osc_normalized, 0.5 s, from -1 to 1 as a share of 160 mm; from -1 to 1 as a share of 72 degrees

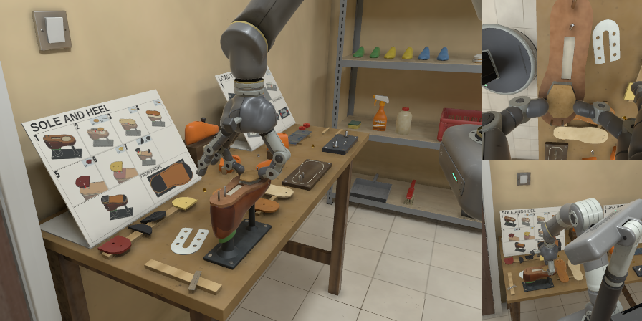R 534 -2 147, -1 -2 -100, 98 -19 0, 33, tips 0 -30 158, 30 108 169, 0 26 160, -30 115 166. Base. Camera 327 727 471, 28 -89 -36, -96 -29 -2

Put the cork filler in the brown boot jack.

[-0.001, 0.002, -0.031, 0.000, 0.000, 0.000, 0.59, 0.000, 0.000, 0.000, 0.000, 0.000, 0.000, 0.000, 0.012, 0.006, 0.000, 0.000, 0.000, 0.000, 0.000, 0.000]
